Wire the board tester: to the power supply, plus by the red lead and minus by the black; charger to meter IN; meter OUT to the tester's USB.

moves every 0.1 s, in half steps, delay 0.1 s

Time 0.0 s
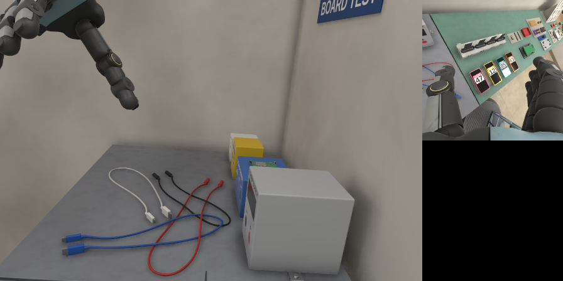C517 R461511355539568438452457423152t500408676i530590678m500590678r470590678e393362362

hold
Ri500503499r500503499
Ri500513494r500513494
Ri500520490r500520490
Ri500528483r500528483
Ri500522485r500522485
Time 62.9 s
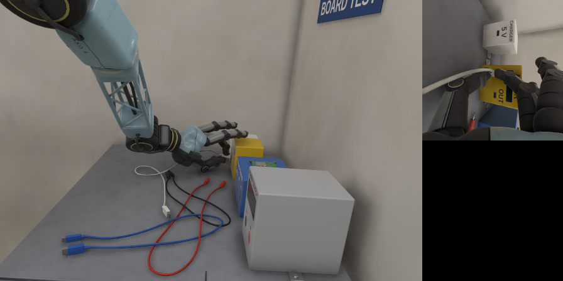C517 R515581484577535554541409502002t500487676i530594677m500512677r470594676e451480361

hold
hold
hold
R519516497
hold
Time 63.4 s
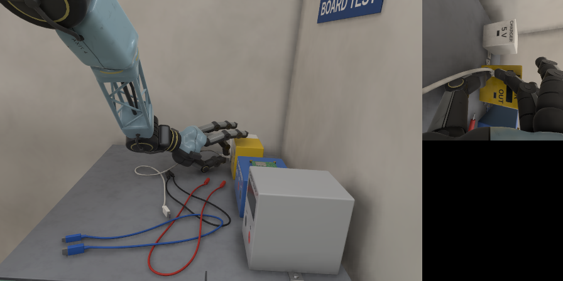C517 R515581484577535554541409502002t500487676i530594677m500512677r470594676e451480361

R519516495
R521514496
hold
hold
R521516496
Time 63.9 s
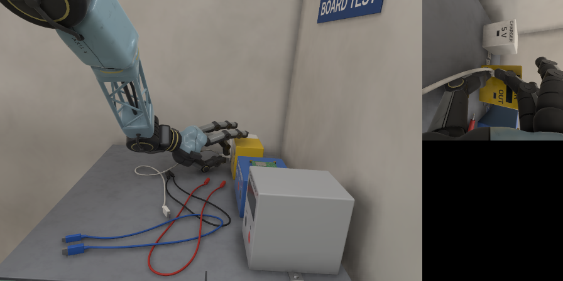C517 R515581484577535554541409502001t500487676i530594677m500512677r470594676e451480362

hold
hold
R521514496
R519512495
R519510495
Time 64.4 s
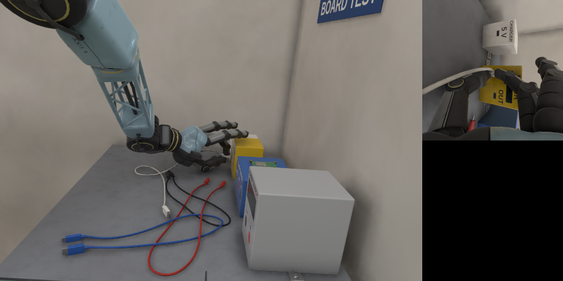C517 R515581484577535554541409502001t500487676i530594677m500512676r470594676e451480362

hold
R519508495
hold
R517508494
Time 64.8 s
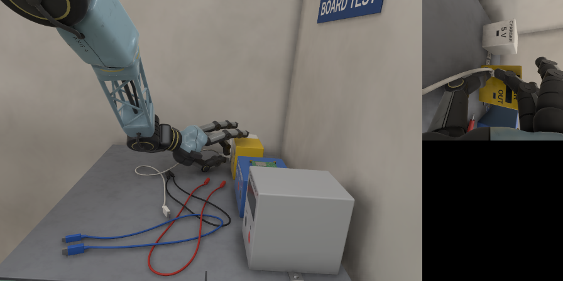C517 R515581484576536554541409502001t500487676i530594677m500512676r470594676e451479362

hold
hold
R519508497
hold
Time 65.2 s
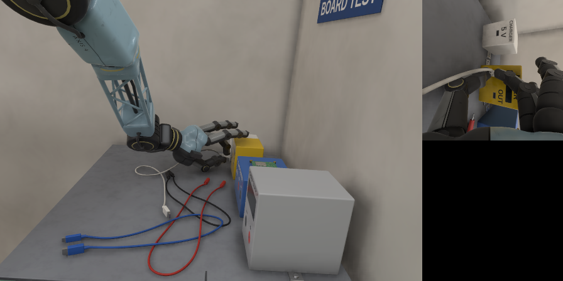C517 R515581484576536554541409502001t500487676i530594677m500511676r470594676e451479362

R519506497
hold
R519504497499502502500
hold
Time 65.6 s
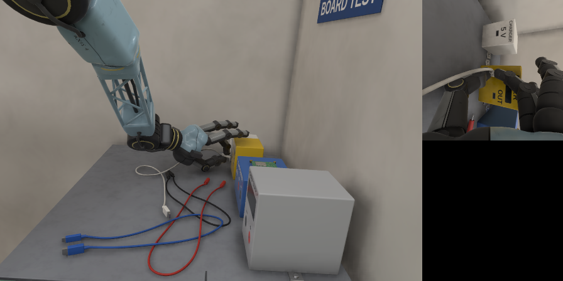C517 R515580484576536554542409502001t500487676i530594677m500511676r470594676e451478362

hold
hold
hold
R515506495501502498500e500518496
R514504497502502494500e499522493
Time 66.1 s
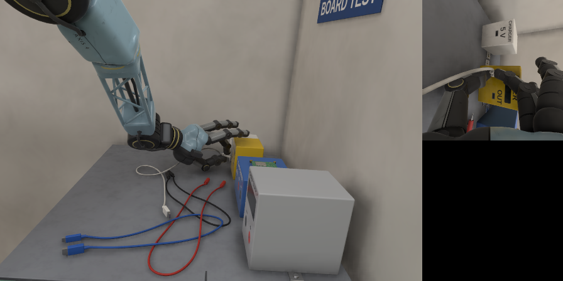C517 R515580485577536553541409502001t500487676i530594677m500511676r470594676e451479361

R514504497503502493500e498520495
R512504496505502493500e498518495
R511504494505502493500
R510502496503500493500
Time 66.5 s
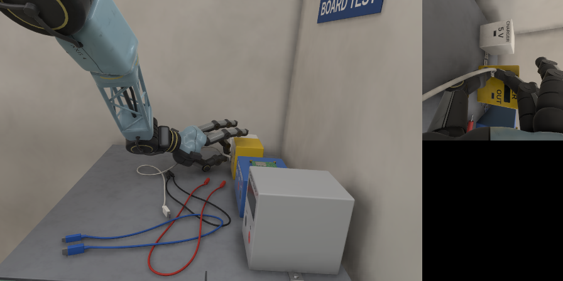C517 R515580484579530554537407499000t500487675i530594677m500511676r470594676e451483360

hold
hold
hold
hold
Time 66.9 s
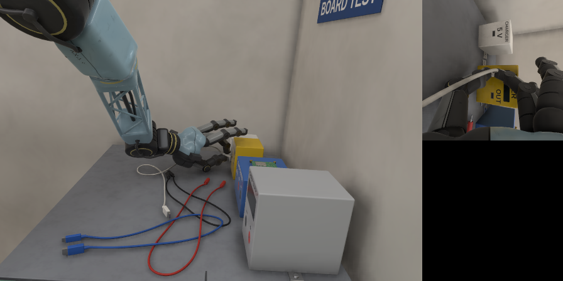C517 R515580484579528555535406499000t500488675i530594677m500511677r470594676e451484360

R508502497
hold
R506502496
R503502497
R503500497
